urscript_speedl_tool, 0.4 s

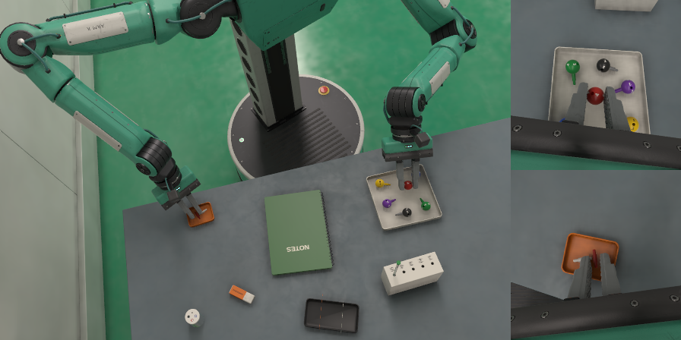R -343 1192 488, 26 91 -33, -80 1 -60, 13. L 208 1161 516, 4 74 -67, -100 0 -5, 22. Camera 1216, -13 89 44, 99 15 0

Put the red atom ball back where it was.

speedl(in_tool([0.023, -0.001, -0.092, 0.00, 0.00, 0.00]), a=5) # right
rq_move(226) # right
speedl(in_tool([-0.024, -0.001, 0.040, 0.00, 0.00, 0.00]), a=5) # left
rq_move(255) # left
